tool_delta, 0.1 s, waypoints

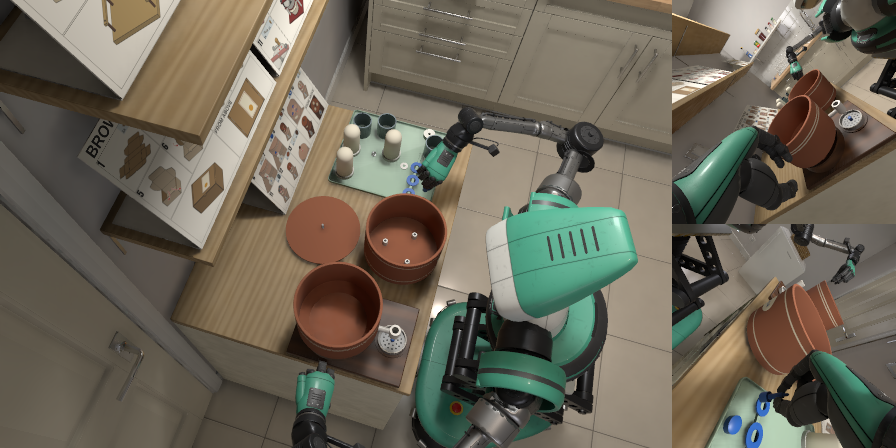R 256 1459 836, -33 94 8, -42 -7 -91, 0, tips 15 37 124, 16 56 125, 7 44 67, -10 42 59, -22 41 54. L -40 1310 238, -11 95 29, -24 26 -94, 24, tips 15 -27 124, 24 -66 126, 7 -66 125, -10 -41 66, -22 -39 60. Base. Camera 1556, 0 90 43, 100 0 0

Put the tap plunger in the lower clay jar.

R469519408t500505499i501496499m500500500r500500500l501499501 L499500500500500500501t500500500i500500500m500499500r500500499l500500500 B500501500
